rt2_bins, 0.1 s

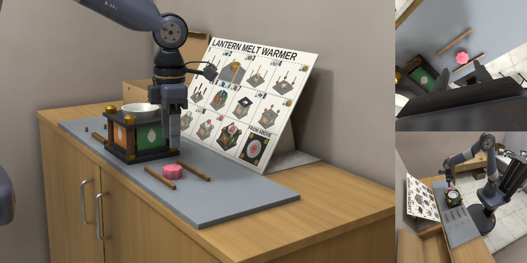R 468 -205 101, 0 -1 -100, -30 -96 0, 60. Base. Camera -37 -1075 414, 53 80 -29, 84 -55 1

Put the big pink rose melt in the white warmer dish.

0 128 127 122 129 128 130 115 128 128 128
